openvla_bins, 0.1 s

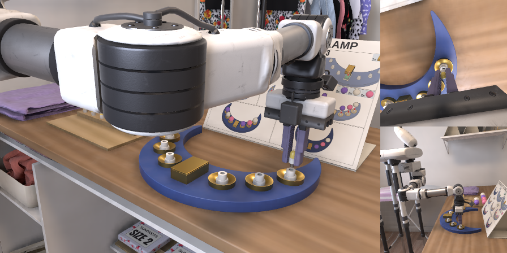R 194 58 633, -1 94 34, 77 22 -60, 12. Base. Camera 337, 1 -94 -34

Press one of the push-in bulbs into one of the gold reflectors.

128 128 128 128 128 128 0 128 128 128
